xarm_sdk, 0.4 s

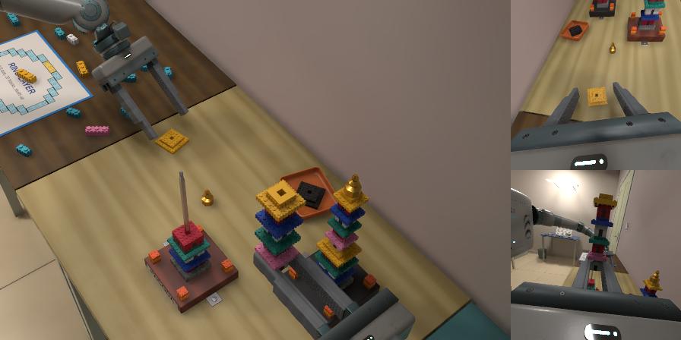R 468 -319 1073, 12 99 0, 99 -12 0, 22. L 671 172 810, 10 -70 -71, -99 -13 0, 81. Camera 170 -571 1674, 47 46 -75, 71 -70 2
right.set_servo_cartesian([467.5, -319.3, 1072.6, -122.2, -89.9, 25.5])
right.set_gripper_position(143)
left.set_servo_cartesian([671.3, 172.4, 809.7, -179.8, -44.8, -82.4])
left.set_gripper_position(537)

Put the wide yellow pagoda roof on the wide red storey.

right.set_servo_cartesian([467.4, -319.1, 1072.8, -108.8, -89.9, 12.1])
right.set_gripper_position(83)
left.set_servo_cartesian([673.6, 165.2, 775.4, -180.0, -44.8, -82.3])
left.set_gripper_position(463)
